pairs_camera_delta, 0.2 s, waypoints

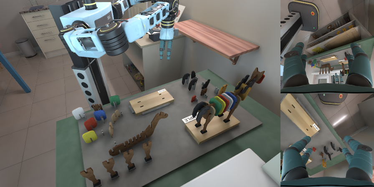R 137 -219 768, 7 73 68, 23 -68 70, 83, tips 19 -49 131, 19 50 131, -19 50 131, -19 -50 131. L 111 -472 1058, 0 95 32, 99 6 -16, 112, tips 19 66 131, 19 -66 131, -19 -66 131, -19 66 131. Base. Camera 1419, -7 -73 -68

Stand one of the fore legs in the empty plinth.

R: position x=-14 y=+56 z=-43 rotation rx=-0.4 ry=-4.1 rz=-3.7 grip=-20 thumb thumb_x=+0 thumb_y=+12 thumb_z=+0 index index_x=+0 index_y=-12 index_z=+0 middle middle_x=+0 middle_y=-12 middle_z=+0 ring ring_x=+0 ring_y=+11 ring_z=+0 | L: position x=+0 y=+0 z=+0 | base forward=+0 left=+0 turn_left=+0.0
